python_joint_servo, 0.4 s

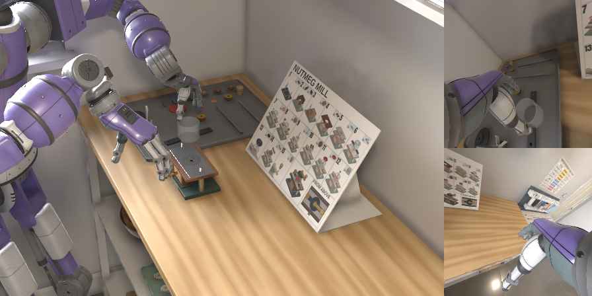R joints 89 50 -61 124 -122 96 -116, 457 -155 315, 0 0 -100, 100 0 0, 96, tips 15 -12 123, 21 106 124, 4 106 125, -13 107 122. L joints 20 82 -35 126 36 -96 128, 302 436 102, 0 0 -100, -13 -99 0, 82, tips 15 1 124, 23 -95 125, 6 -95 125, -10 -41 66. Torso joints 516. Base. Camera 1050 -1220 1120, -31 79 -54, 93 36 0
right.servo_j([1.553, 0.879, -1.066, 2.161, -2.137, 1.667, -2.032])
right.gripper.move(0.096)
right.move_thumb(0.015, -0.012, 0.123)
right.move_index(0.021, 0.106, 0.124)
right.move_middle(0.004, 0.106, 0.125)
right.move_ring(-0.013, 0.107, 0.122)
left.servo_j([0.355, 1.428, -0.619, 2.199, 0.637, -1.669, 2.242])
left.gripper.move(0.082)
left.move_thumb(0.015, 0.001, 0.124)
left.move_index(0.023, -0.095, 0.125)
left.move_middle(0.006, -0.095, 0.125)
left.move_ring(-0.010, -0.041, 0.066)
torso.move(0.516)
base.move(0.000, 0.000, 0.000)

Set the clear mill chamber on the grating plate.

left.servo_j([0.324, 1.399, -0.645, 2.161, 0.584, -1.631, 2.252])
left.gripper.move(0.081)
left.move_middle(0.006, -0.096, 0.125)
